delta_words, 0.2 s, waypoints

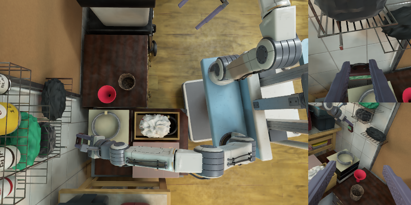R 123 613 329, -74 38 -56, -64 -12 76, 80. L -311 808 -111, -81 58 10, 12 0 99, 31. Camera 1291, 1 100 6, 100 -1 0

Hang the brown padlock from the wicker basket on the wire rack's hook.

R right 0 L left 28 down 4 near 28 tipaway 0 close 31
